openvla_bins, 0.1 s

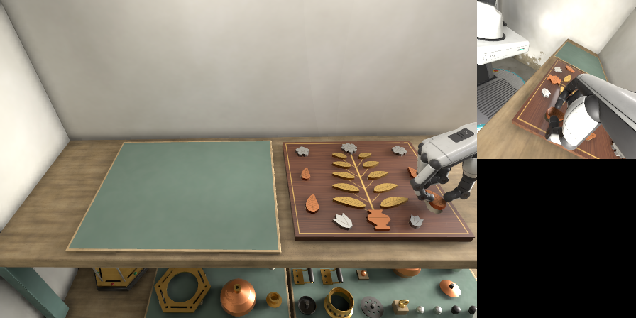R 480 100 728, 0 88 48, -100 -1 2, 11, tips 26 43 155, 26 87 158, 9 64 89, -14 61 80, -31 60 72. Base. Camera 605, -4 -76 -65

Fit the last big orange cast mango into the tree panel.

128 128 128 128 128 128 0 128 128 128 128 128 128 128 128 128 128 128 128 128 128 128 128 128 128
